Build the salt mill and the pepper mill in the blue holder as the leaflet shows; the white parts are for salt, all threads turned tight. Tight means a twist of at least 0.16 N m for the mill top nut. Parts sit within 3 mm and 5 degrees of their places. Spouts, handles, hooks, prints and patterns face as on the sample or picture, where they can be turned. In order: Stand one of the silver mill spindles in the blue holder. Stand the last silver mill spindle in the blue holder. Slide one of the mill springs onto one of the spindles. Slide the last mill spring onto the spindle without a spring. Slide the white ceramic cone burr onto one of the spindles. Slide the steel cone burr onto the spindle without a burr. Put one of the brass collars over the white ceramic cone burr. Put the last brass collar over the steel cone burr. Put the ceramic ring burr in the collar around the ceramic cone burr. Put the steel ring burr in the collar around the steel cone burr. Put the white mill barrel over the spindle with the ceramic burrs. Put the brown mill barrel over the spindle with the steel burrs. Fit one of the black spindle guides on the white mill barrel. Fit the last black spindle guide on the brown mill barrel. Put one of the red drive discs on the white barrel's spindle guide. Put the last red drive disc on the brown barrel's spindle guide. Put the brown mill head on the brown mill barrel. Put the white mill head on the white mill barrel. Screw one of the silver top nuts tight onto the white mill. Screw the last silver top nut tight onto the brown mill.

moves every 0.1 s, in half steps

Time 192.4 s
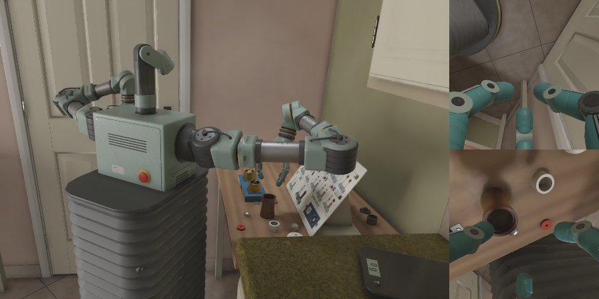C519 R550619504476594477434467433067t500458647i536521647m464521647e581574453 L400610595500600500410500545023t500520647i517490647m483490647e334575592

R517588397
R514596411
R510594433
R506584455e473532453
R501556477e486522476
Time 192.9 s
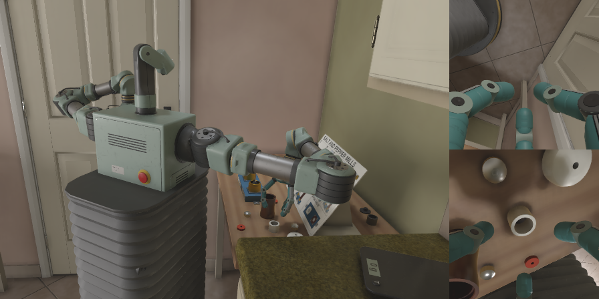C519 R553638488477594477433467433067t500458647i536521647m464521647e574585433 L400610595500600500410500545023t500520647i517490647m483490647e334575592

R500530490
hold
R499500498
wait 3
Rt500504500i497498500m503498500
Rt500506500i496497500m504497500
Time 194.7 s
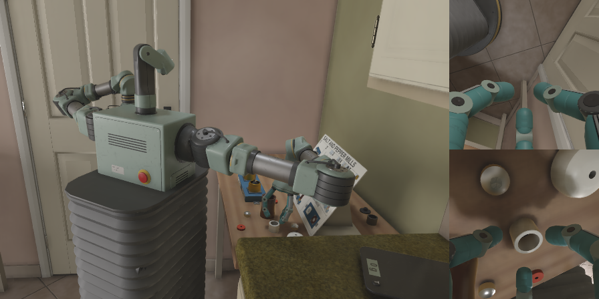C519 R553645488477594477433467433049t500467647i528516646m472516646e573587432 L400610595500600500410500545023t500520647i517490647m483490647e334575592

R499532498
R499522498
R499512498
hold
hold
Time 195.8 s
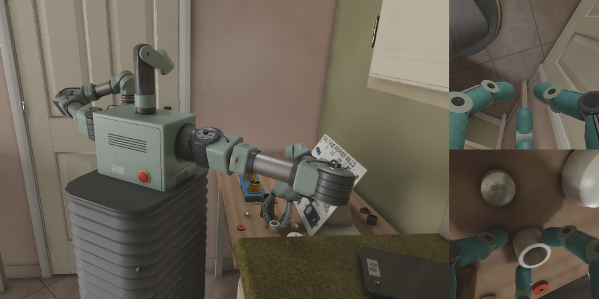C519 R553650488477595477433467433040t500473646i525514646m475514646e573587432 L400610595500600500410500545023t500520647i517490647m483490647e334575592

Rt500506499i493497499m507497499
Rt500509497i489494496m511494496
Rt500509497i488493495m512493495
hold
Ri489497496
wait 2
R499496498
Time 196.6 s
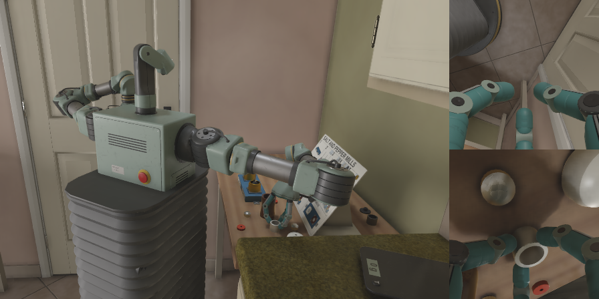C519 R553650488477595477433467433028t500483644i523509646m477509646e573587432 L400610595500600500410500545023t500520647i517490647m483490647e334575592

R499486498
R499472498
R498446504m511498496
R497420509501498502500
R495398525
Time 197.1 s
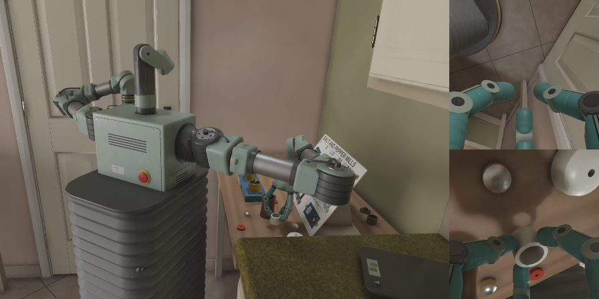C519 R553641489477595477434467433028t500483644i523509646m477509646e573586432 L400610595500600500410500545023t500520647i517490647m483490647e334575592

R492384542499500503500
R488382564497500502500
R484388579
R481398593
R478408602497500502500e531422624
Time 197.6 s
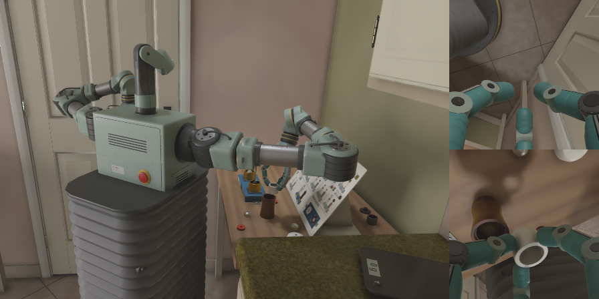C519 R551619504476594476434466433028t500483644i523509646m477509646e580577448 L400610595500600500410500545023t500520647i517490647m483490647e334575592

R476418611e522418628
R478426617
R477434622499500503500
R476442625499500503500
R475450626
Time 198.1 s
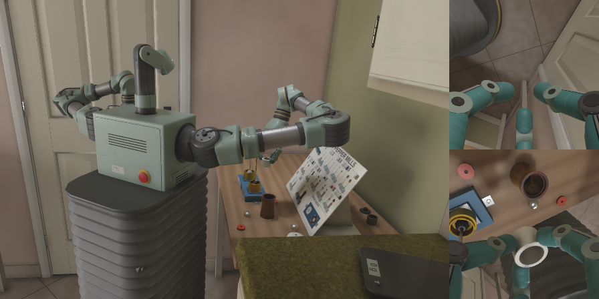C519 R546605528475593474435464433028t500483644i523509646m477509646e583561474 L400610595500600500410500545023t500520647i517490647m483490647e334575592

R474454629499500503500
R475460631
R475466633499500503500
R475474633
R475482633498500501500
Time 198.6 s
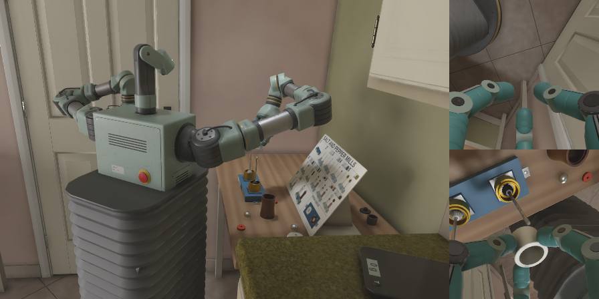C519 R541598555473592473436462434028t500483644i523509646m477509645e577553501 L400610595500600500410500545023t500520647i517490647m483490647e334575592

R477494629
R477504622
R482520597
R486528568i488499496
R493526536
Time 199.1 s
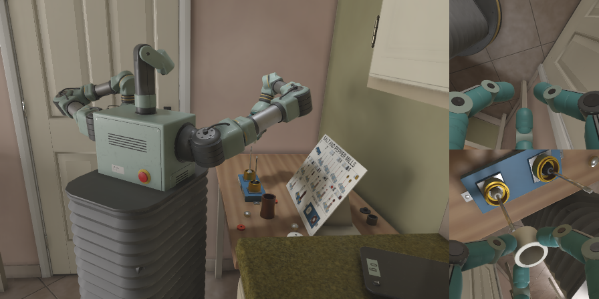C519 R537601577473592472436461434028t500483644i523509646m477509645e567552523 L400610595500600500410500545023t500520647i517490647m483490647e334575592

hold
hold
Ri489498496
hold
hold
R501516497
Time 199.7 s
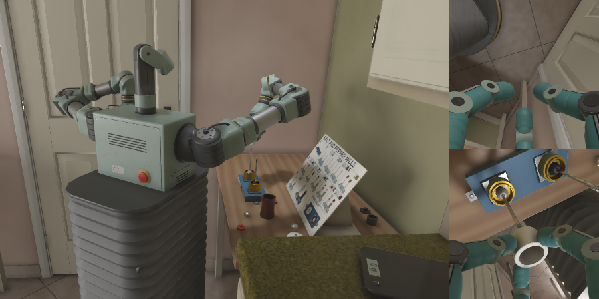C519 R537602578473592472435461434028t500483644i523509646m477509646e566553525 L400610595500600500410500545023t500520647i517490647m483490647e334575592

R501536494m512499496
R501560494
R502574496
R501584497
R501586497
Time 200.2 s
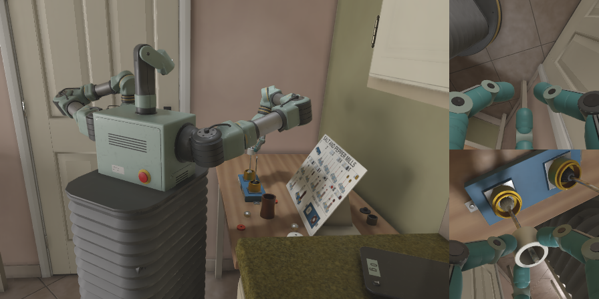C519 R537616578473592472435461434028t500483644i523509646m477510646e568560525 L400610595500600500410500545023t500520647i517490647m483490647e334575592

R499586496
R499582496
R501570497
R501554497
R501532497
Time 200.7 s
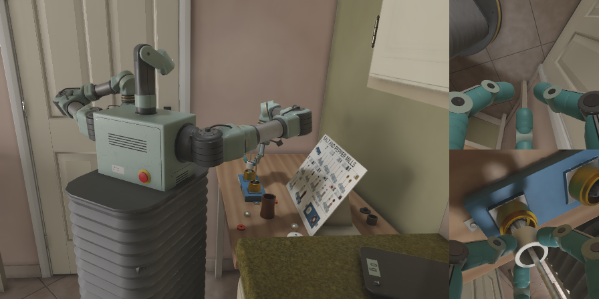C519 R537631578473592472435461434028t500483644i523509646m477510646e570570526 L400610595500600500410500545023t500520647i517490647m483490647e334575592

hold
hold
R499498498i488499496
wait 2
R501500497
R501504497m511498496
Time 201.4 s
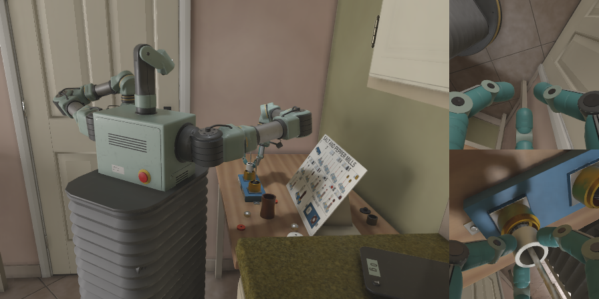C519 R537632578473592472435461434028t500483644i523509646m477510646e570571526 L400610595500600500410500545023t500520647i517490647m483490647e334575592

R501508497
R501512497
R501512497
R501512497
R501512497
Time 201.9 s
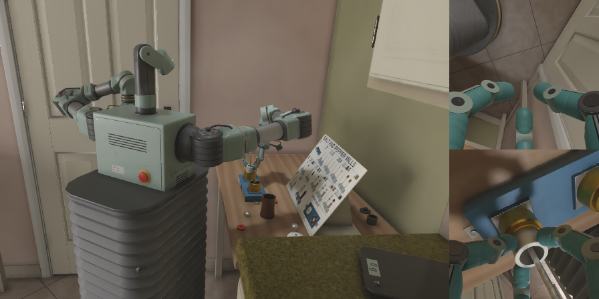C519 R538635578473592472436461434028t500483644i523509646m477510646e570573526 L400610595500600500410500545023t500520647i517490647m483490647e334575592

R501512497
R499512498
R499512498
R499510498
Ri489497496m511497496
